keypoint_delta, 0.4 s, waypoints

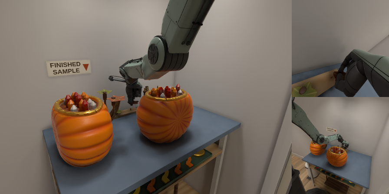R -76 344 935, -1 100 8, 23 -8 97, 1, tips 23 40 129, 25 68 131, 8 53 77, -13 50 69. Base. Camera 414, 1 31 95, 100 -2 0

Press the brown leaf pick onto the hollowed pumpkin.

R520458489501500499489501491t501507497i501493497m500500499r499502499 B500500500
